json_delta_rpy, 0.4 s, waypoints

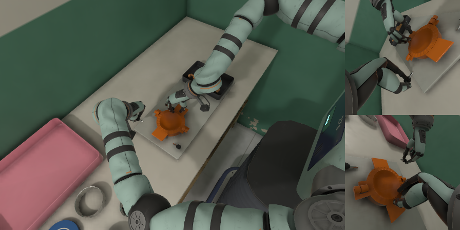R 503 17 60, 3 -1 -100, 87 50 2, 18, tips 12 23 105, 18 52 106, 3 54 105. L 603 132 67, 23 0 -97, -1 100 -1, 5, tips 13 -26 104, 13 -49 106, 6 -38 52. Base. Camera 251 357 678, 34 -42 -84, -81 -59 -3

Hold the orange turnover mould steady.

{"right": {"position": {"x": 0.0, "y": 14.8, "z": -0.1}, "rotation": {"roll": -0.4, "pitch": -0.4, "yaw": 17.0}, "grip": 0.01, "thumb": {"thumb_x": 0.1, "thumb_y": 9.2, "thumb_z": 0.0}, "index": {"index_x": 0.0, "index_y": -10.1, "index_z": 0.2}, "middle": {"middle_x": 0.0, "middle_y": -7.9, "middle_z": 0.1}}, "left": {"position": {"x": 0.1, "y": 0.1, "z": -0.1}, "grip": 0.00, "thumb": {"thumb_x": 0.7, "thumb_y": -10.0, "thumb_z": -3.0}, "index": {"index_x": 1.2, "index_y": 10.2, "index_z": -3.2}, "middle": {"middle_x": 0.0, "middle_y": -0.1, "middle_z": 0.0}}, "base": {"forward": 0.1, "left": 0.1, "turn_left": 0.0}}
